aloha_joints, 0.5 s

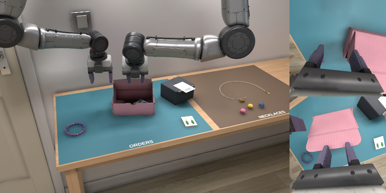R joints -14 14 -77 107 -36 -86 82, 98 20 194, 44 -3 -90, -6 -100 0, 40. L joints -5 36 -60 110 9 -73 60, 199 165 145, 10 -1 -100, -5 -100 0, 70. Torso joints 764. Base. Camera -804 52 650, 85 -6 -52, -8 -100 -1
[-0.079, 0.637, -1.042, 1.925, 0.156, -1.277, 1.056, 0.74, -0.244, 0.241, -1.348, 1.859, -0.632, -1.501, 1.422, 0.42, 0.764, 0.000, 0.000, 0.000]

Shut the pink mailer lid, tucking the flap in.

[0.135, 0.416, -1.016, 1.632, 0.561, -1.539, 0.875, 0.74, -0.244, 0.241, -1.347, 1.859, -0.631, -1.501, 1.422, 0.42, 0.764, 0.000, 0.000, 0.000]
